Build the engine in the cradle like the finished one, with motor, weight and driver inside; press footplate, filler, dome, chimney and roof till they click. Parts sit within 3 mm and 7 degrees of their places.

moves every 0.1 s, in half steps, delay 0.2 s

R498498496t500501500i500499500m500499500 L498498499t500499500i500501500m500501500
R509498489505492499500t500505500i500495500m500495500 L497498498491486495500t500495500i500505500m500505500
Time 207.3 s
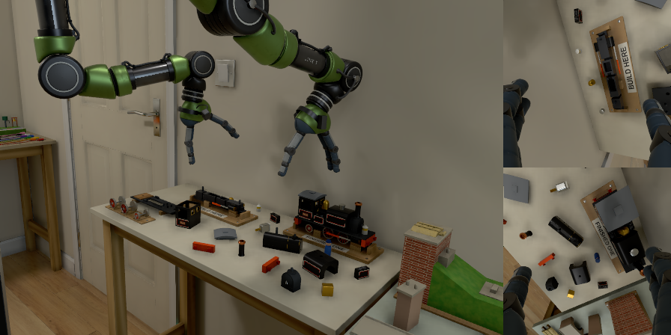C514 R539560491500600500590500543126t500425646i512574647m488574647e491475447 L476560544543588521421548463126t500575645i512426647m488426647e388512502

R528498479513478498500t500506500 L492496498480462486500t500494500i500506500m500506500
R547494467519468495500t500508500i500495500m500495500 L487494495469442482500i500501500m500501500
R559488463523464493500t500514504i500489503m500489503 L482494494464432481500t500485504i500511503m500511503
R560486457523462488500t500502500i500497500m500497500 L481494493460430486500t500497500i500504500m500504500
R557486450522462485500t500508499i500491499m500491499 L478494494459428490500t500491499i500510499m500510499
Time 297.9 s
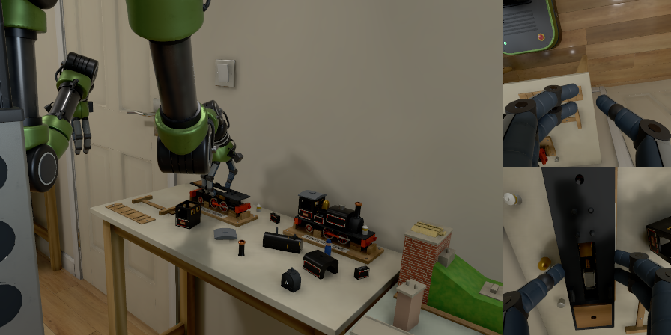C514 R481593548495600502434498425052t500467644i512536646m488536646e470541447 L379564543500600500442500582020t500519646i512482647m488482647e385557457

R500508497
R500508497
R500508497
R500506497
R500504497
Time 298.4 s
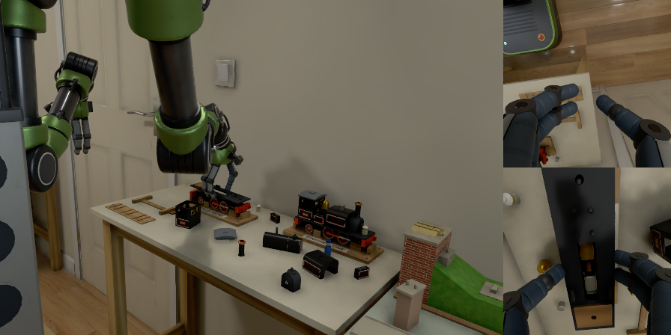C514 R481595548495600502434498425052t500467644i512536646m488536646e470541447 L379564543500600500442500582020t500519646i512482647m488482647e385557457

hold
hold
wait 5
R502496496503500500500
R502496496504498502500
R502496496
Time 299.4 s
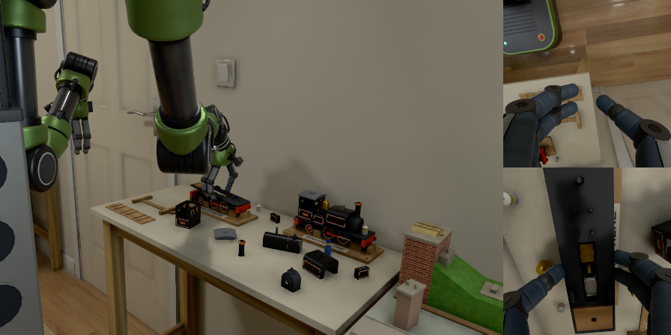C514 R481596548495600503434499425052t500467645i512536646m488536646e470541447 L379564543500600500442500582020t500519646i512482647m488482647e385557457

hold
R500498497
R500500497499500498500
R500502497496500495500
R500502497495500496500
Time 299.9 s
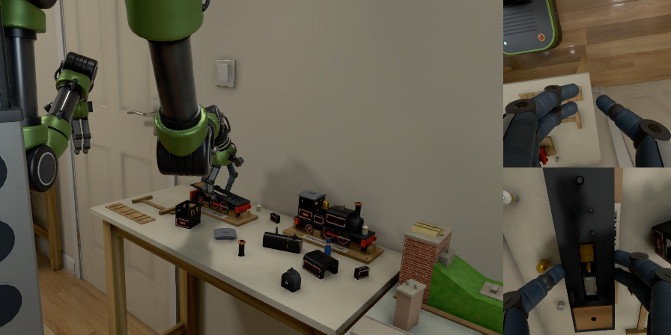C514 R481596548494600504434499425052t500467645i512536646m488536646e470542446 L379564543500600500442500582020t500519646i512482647m488482647e385557457

R500504497494500495500
R500504497
R499502496498500497500
R499502496
hold
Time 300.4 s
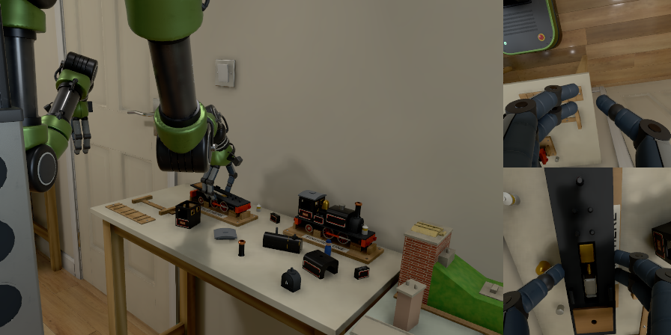C514 R481596548497600500434499425052t500467644i512536646m488536646e470541448 L379564543500600500442500582020t500519646i512482647m488482647e385557457

hold
R502500496501500502500
hold
R501498494502498503500
R501500494501498502500
R499500496500498500500
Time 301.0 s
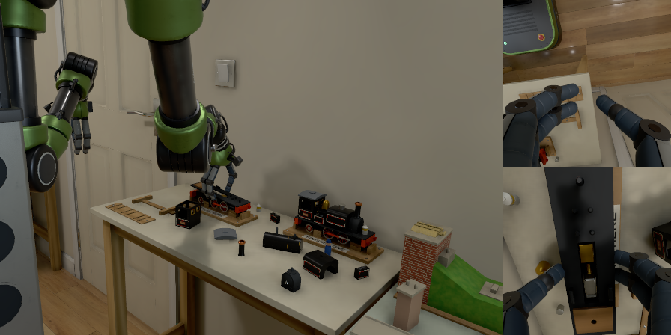C514 R481596548497600501434499425052t500467645i512536646m488536646e470541447 L379564543500600500442500582020t500519646i512482647m488482647e385557457

R499502496498500497500
R499504496496500495500
R500506497495500494500
R500506497495500494500
R499508496t500526492i500476494
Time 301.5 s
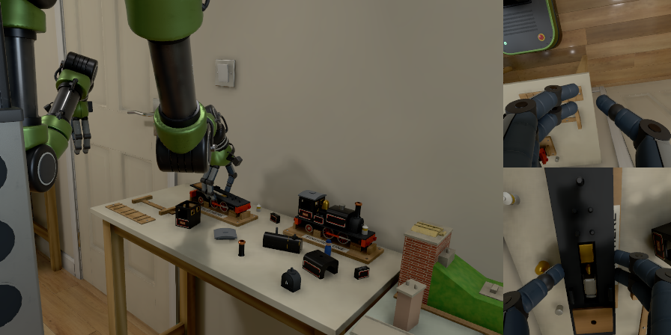C514 R481596548499600500435499424051t500467644i512536646m488535646e470541448 L379564543500600500442500582020t500519646i512482647m488482647e385557457

R498500497498500497500t500517496i500487498m500485497
R499498496t500510499i500497501m500494500
R499496496t500505500i500503502m500499501 L499498496
Rt500503500i500506502m500503502
Rt500501500i500506502m500504502
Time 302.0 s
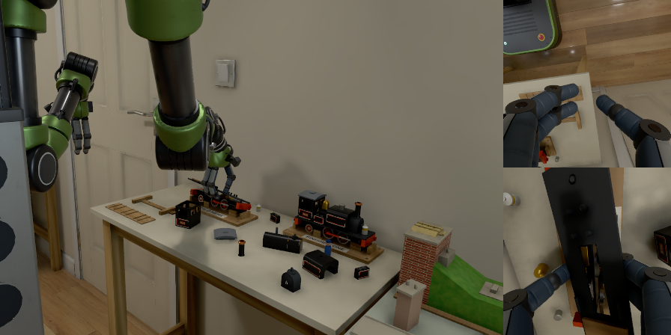C514 R481598548501600498435500424028t500476644i512520644m488521644e469540449 L379564543500600500442500582020t500519646i512482647m488482647e385557457

Rt500500501m500504501
Rt500502500i500501501m500501501
Rt500502500m500499500
Rt500501500i500499500
Rt500499500i500500499m500500499
Rt500497500i500502500m500502500
Rt500496500i500504500m500503500
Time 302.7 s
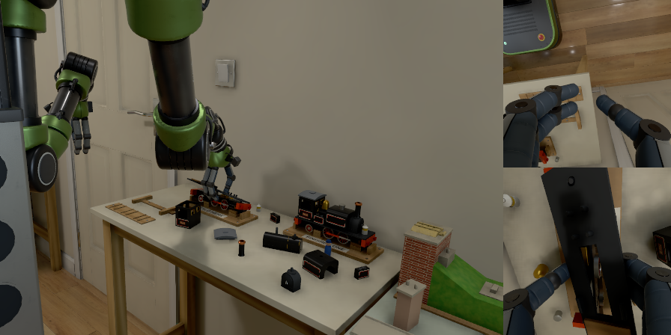C514 R481598548501600498435499424033t500475645i512525646m488526646e469540449 L379564543500600500442500582020t500519646i512482647m488482647e385557457

Rt500494499i500506500m500505500
Rt500489500i500510501m500511501
Ri500509501m500509501
Rt500494501i500508501m500506501
Ri500504500
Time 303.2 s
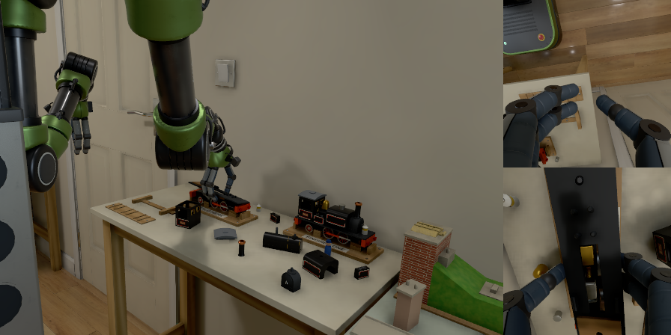C514 R481598548501600498435499424050t500466645i512533646m488534646e469540449 L379564543500600500442500582020t500519646i512482647m488482647e385557457

Ri500501500
hold
hold
R499498496t500496500i500504500m500504500
R498498494
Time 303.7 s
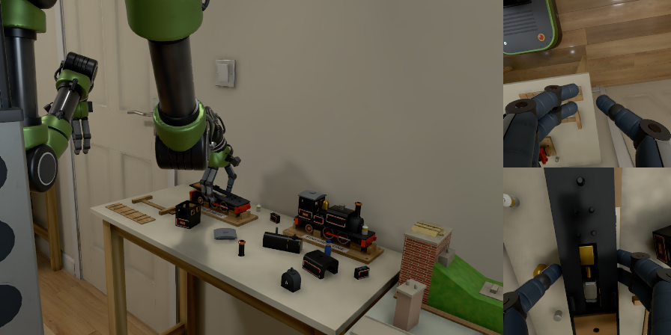C514 R481598548501600498435499424058t500462646i512538647m488537647e469540449 L379564543500600500442500582020t500519646i512482647m488482647e385557457

R498496494505500504500
R500492493512498506500i500501500
R501490494517498510500
R503490493517498510500t500504500i500496500m500496500
R502490496t500505500i500495500m500495500
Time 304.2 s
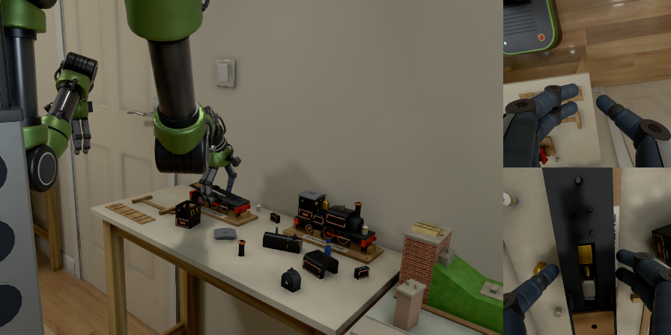C514 R481597547499600502435501424065t500458646i512541647m488541647e469541447 L379564543500600500442500582020t500519646i512482647m488482647e385557457

R502494496505500504500t500505500i500495500m500495500
R500496497t500505500i500495500m500495500
Rt500502500i500498500m500498500
Rt500508498i500494499m500494499
Rt500514497i500490498m500490498
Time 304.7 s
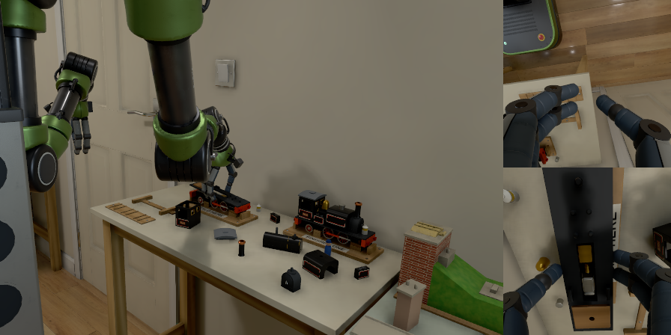C514 R481596547495600508436503424056t500463646i512536647m488536647e470544443 L379564543500600500442500582020t500519646i512482647m488482647e385557457

Rt500516496i500488498m500488498
Rt500516497i500487498m500486498
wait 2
Ri500487498
R500496500498502501500
hold
R501496502497504502500
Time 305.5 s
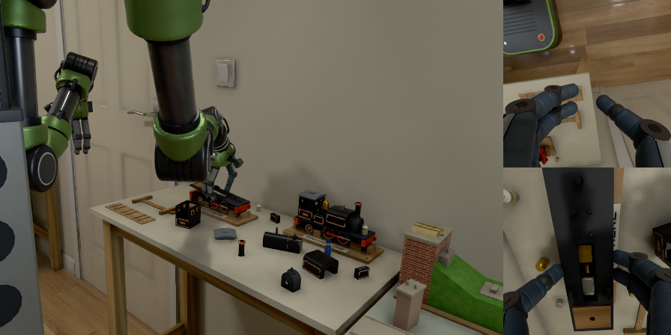C514 R481596547495600508435503424053t500465645i512535646m488535647e470544443 L379564543500600500442500582020t500519646i512482647m488482647e385557457

hold
R500496500
hold
hold
hold
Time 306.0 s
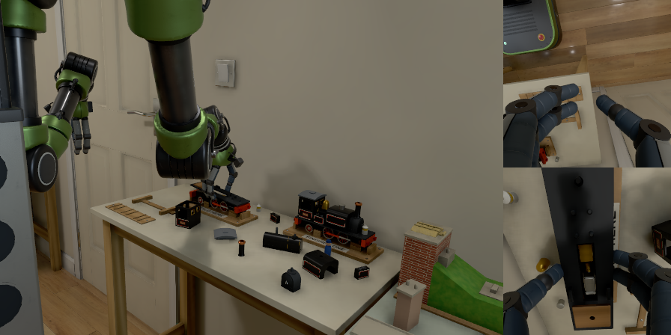C514 R481595547494600506434501425053t500465645i512535646m488535647e470543444 L379564543500600500442500582020t500519646i512482647m488482647e385557457

hold
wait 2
R499498498499500498500
R499498498498500497500
R499500498496500495500
R499500498496500495500
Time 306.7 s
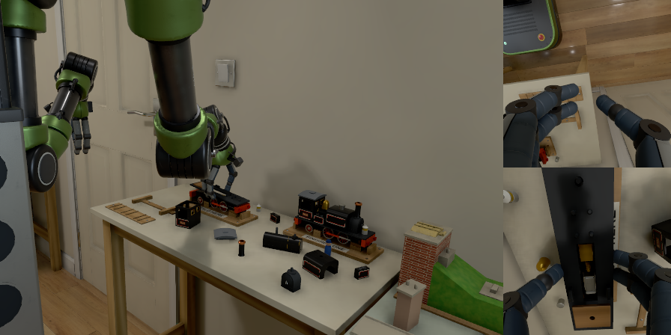C514 R481595548494600506434501425053t500465645i512535646m488535647e470543444 L379564543500600500442500582020t500519646i512482647m488482647e385557457

R499502498496500495500
hold
hold
hold
R500500497499500498500
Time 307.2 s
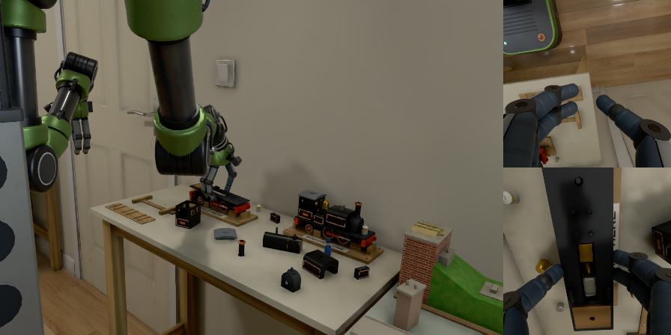C514 R481596548498600503434501425053t500465645i512535646m488535647e470542446 L379564543500600500442500582020t500519646i512482647m488482647e385557457

R500502497498500497500
R500504497496500495500
R500504497
R500504497498500497500
R500504497
R500504497
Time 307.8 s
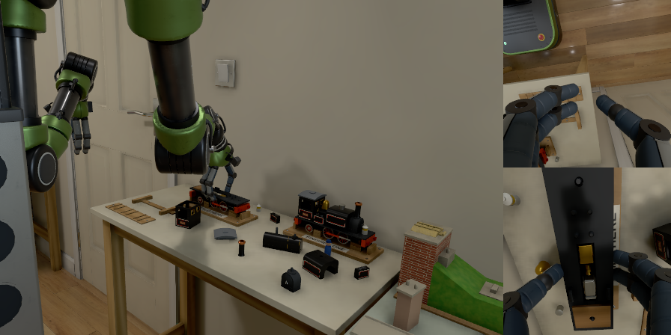C514 R481597548500600501434501425053t500465645i512535646m488535647e469541447 L379564543500600500442500582020t500519646i512482647m488482647e385557457

R500504497499500498500
hold
hold
hold
hold
